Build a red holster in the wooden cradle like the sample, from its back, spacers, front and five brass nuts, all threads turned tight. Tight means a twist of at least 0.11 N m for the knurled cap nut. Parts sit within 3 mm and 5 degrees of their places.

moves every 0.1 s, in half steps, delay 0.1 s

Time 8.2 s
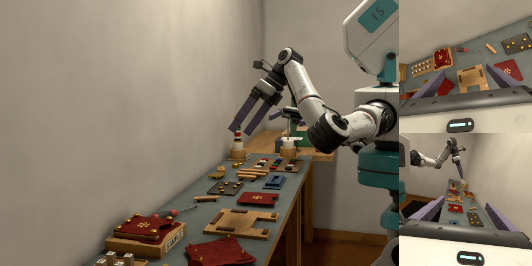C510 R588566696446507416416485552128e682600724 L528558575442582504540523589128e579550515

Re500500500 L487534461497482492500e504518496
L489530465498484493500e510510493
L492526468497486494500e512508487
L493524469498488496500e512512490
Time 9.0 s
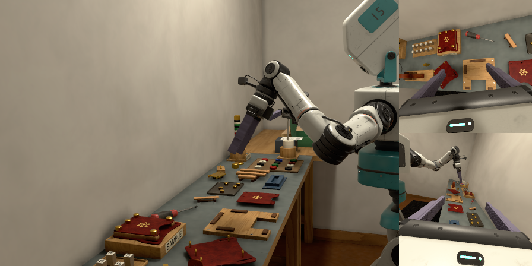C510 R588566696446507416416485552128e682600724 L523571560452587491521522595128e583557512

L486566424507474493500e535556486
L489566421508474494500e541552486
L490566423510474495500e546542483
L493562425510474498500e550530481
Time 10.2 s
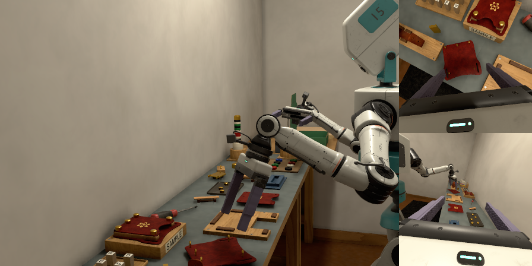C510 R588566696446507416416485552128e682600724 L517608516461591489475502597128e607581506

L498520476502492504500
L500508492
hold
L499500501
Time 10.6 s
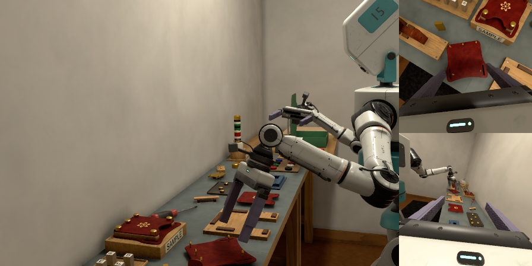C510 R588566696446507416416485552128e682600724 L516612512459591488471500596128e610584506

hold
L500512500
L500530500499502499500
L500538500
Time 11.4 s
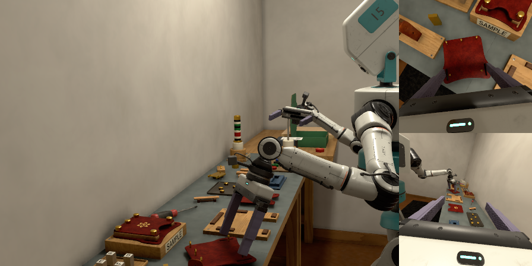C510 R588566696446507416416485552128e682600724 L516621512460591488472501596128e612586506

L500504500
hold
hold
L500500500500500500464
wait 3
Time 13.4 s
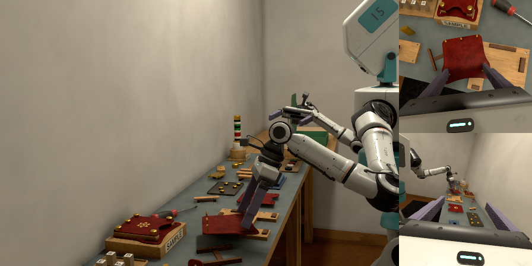C510 R588566696446507416416485552128e682600724 L526613536458591500503501600106e614587506

L529500565501524501500
L526502560500524500500
L523502554500522500500
L520506549501518499500
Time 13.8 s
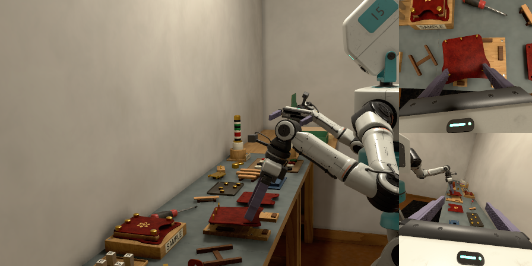C510 R588566696446507416416485552128e682600724 L533613551459591508522501597106e615587506

L517512540501514499500
L514518532501512501500
L508524518
L502524504500502500500
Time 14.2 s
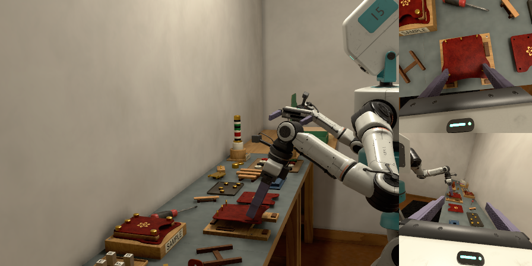C510 R588566696446507416416485552128e682600724 L537616560460591514534501594106e615587506

L500514500
hold
hold
L500504497
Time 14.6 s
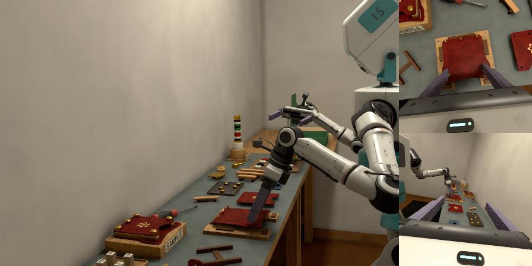C510 R588566696446507416416485552128e682600724 L537619561461591514535501594106e616588507

L501508496501500501500
L501510499
L501510501
L500510500
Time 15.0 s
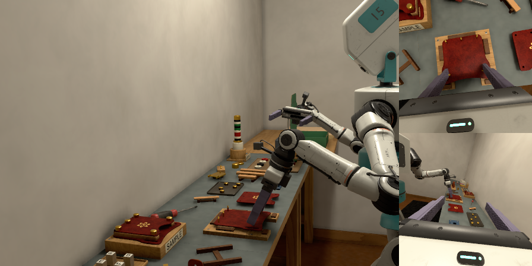C510 R588566696446507416416485552128e682600724 L537621560460591514535500594106e618589507

L501508499
hold
L500502500
L499502499500500500500
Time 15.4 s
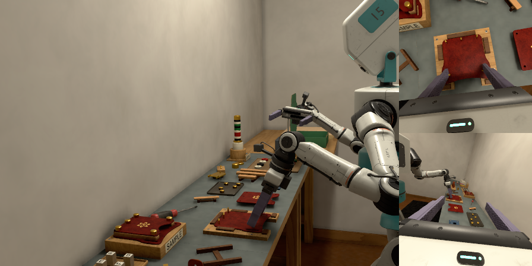C510 R588566696446507416416485552128e682600724 L537622561460591514535501594106e619589507

hold
R501500501500502500500 L499502499500500500522
R509500514500510494500
R518500528500520489500
R524500536500526486500
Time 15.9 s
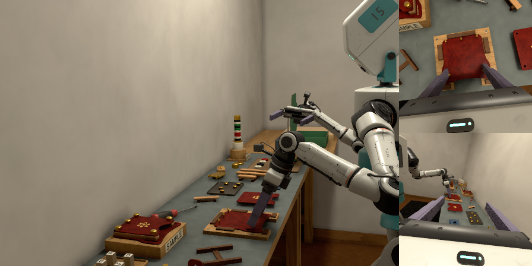C510 R590566699442509419419488557128e684600724 L537622561460591514535501594106e619589507

R527500539499528483500
R530500541499530483500
R530500544499532483500
R533500547499534480500
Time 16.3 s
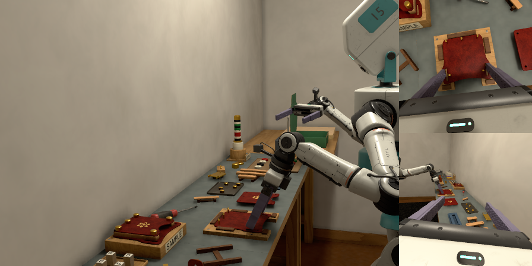C510 R596566708427517434433498574128e698601727 L537623560460591514535501594128e619589507

R536498550501536479500 L501494501
R539498552499540477500e568472515 L501472501
R539500552501540476500e564466513 L496452504
R539498552501540476500e561456516 L481452520502500504500
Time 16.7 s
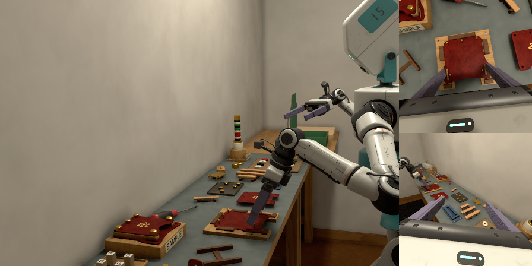C510 R604566719414530458458507591128e714596731 L537619561460591514535501594128e618589507

R537498548499538477500e551454515 L469462534505500510500
R522498529500524486500 L477480525
R507498510
L499498501
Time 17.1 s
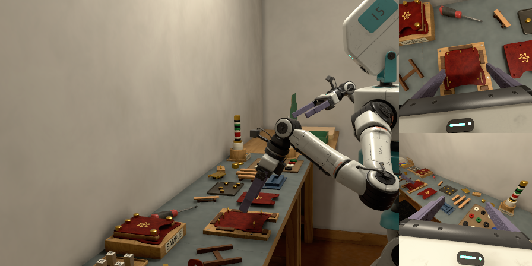C510 R611565727412542478481511598128e725587734 L533612566456589516535500594128e610586507

hold
L500500500
Le502508504
Le498520511
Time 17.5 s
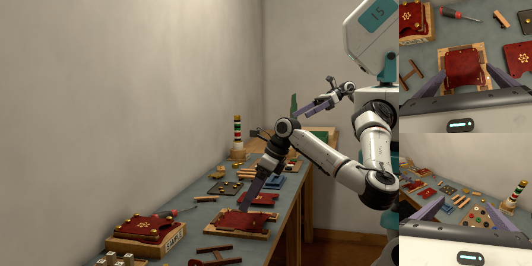C510 R611565727412542478481511597128e725587734 L533612566456589516535500594128e610586507

Le496528516
R507500507500506494500 L489500509502500504460e492524517
R524498527500522486500 L457494528503502511460e475506512
R537496543501536479500 L431490545506502517460e462490508
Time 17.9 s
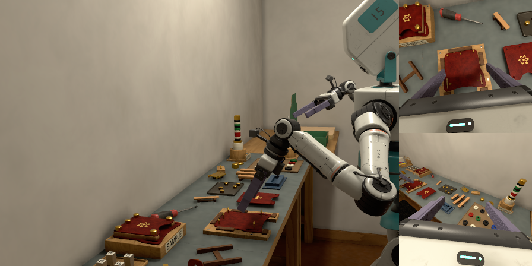C510 R612565729413545481485512598128e726586734 L530612567454587517535500594128e609591510

R540494545499540475500 L416490552508500521500e458484507
R540492542499540475500 L410492556509500525460e458484510
R540492542499538475500 L409494560509502525460
R538492538499538475500 L410494564509502522460
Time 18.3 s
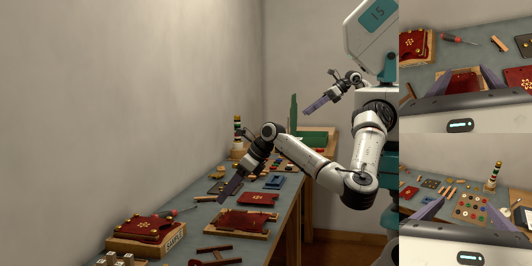C510 R621564738421560507518512598128e731573738 L512610579441578522536501593088e599587512

R537490534499536477500 L416494572508502521460
R534490529499532480500 L432496582506502517460
R528492523498528482500 L462498588505502510480e438478538
R523492519499524483500e459476514 L486498591e445504550
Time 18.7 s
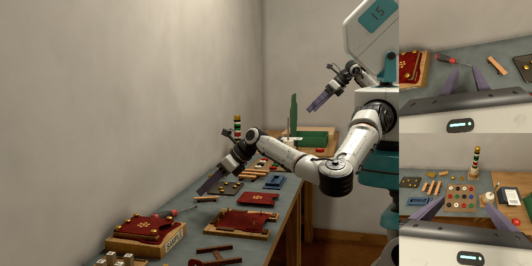C510 R629561745436573526545508589128e726564742 L496609595432569525536502593040e585579517

R522490518498524485500e471468511 L505500597501502501500e453534568
R522490518498524485500e475464509 L518500604
R520490513500520486500e478464506 L528500605501504499500
R517490511500518489500e482470505 L536500602500504497500
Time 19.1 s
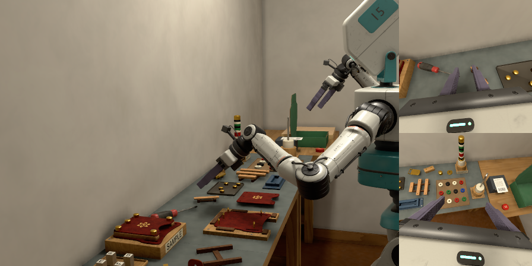C510 R634559749451580535561502579128e719557744 L498609617432568526537501593040e574586532

Re490482502 L543500598498502496500
R503500503499502499500 L547500596497502494500
L551500594498502493500
R500500500500500500500 L554500592498502493500e477494580
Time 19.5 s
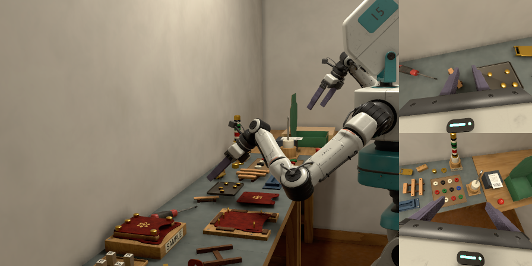C510 R636558751457582538566500575128e717553745 L507609639435571526539502592040e569594553

L557502591498502493500e468470569
R499500499 L560502588497502492500e468460569
L561502587497504492500e474458572
L561502587498504490500e478454573
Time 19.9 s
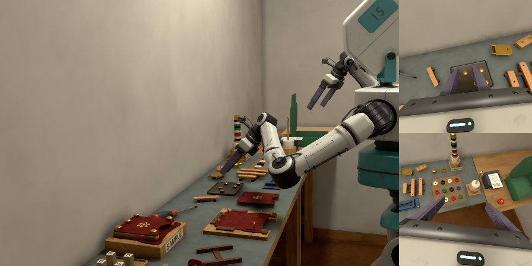C510 R636558750457582538566500575128e717553745 L520609659439575525540502592040e563589571

L560502586498502490500e483452574
L557502583497502492500e489448577
L554502580498502493500e495448572
L549500576500502494500e504456569
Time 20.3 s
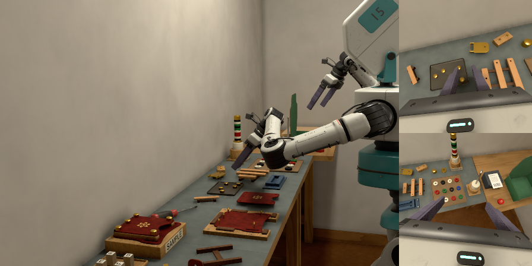C510 R636558750457582538566500575128e716553745 L533610678444579524541501591040e559578588

L542500569500502494500e509462566
L536502567500502494500
L531502564500502494500
L525502559
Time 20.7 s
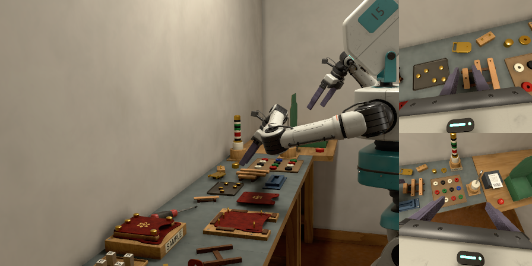C510 R636558750457582538566500575128e717553745 L542610693447582524542501591040e562570604

L517504549
L511508541
L505506524
hold
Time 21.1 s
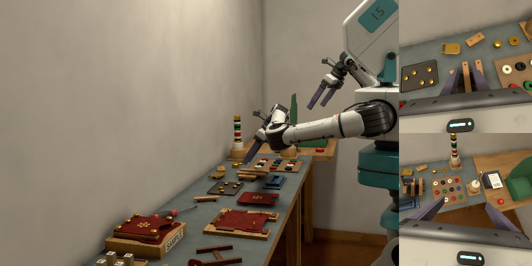C510 R636558750457582538566500575128e717553745 L546612704448582524542500591040e567569614

hold
L500500500
L500504500
L494518497
